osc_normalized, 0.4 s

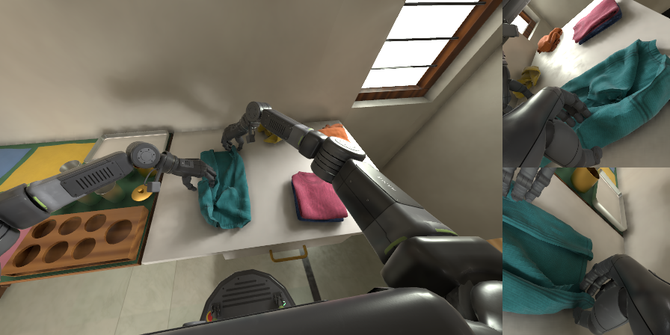R 637 -12 862, 14 -3 -99, 24 97 0, 26, tips 15 26 124, 21 68 125, 4 66 125, -12 65 122, -28 68 109. L 452 116 865, 1 -7 -100, -17 98 -7, 46, tips 15 -17 124, 21 -78 126, 4 -77 125, -13 -77 122, -27 -81 110. Base. Head -8 48. Camera 90 -10 1381, 63 -9 -77, -14 -99 1

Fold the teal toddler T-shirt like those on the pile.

[0.000, 0.000, 0.000, 0.000, 0.000, 0.000, 0.69, 0.001, 0.032, 0.000, 0.000, -0.030, 0.000, 0.000, -0.039, 0.000, 0.000, -0.046, -0.003, 0.000, -0.038, 0.000, 0.000, 0.000, 0.000, 0.000, 0.000, 0.000, 0.30, 0.001, -0.026, 0.000, 0.000, 0.048, 0.000, 0.000, 0.039, 0.000, 0.000, 0.047, 0.000, 0.001, 0.027, 0.000, 0.000, 0.000, 0.000, 0.000, 0.000]
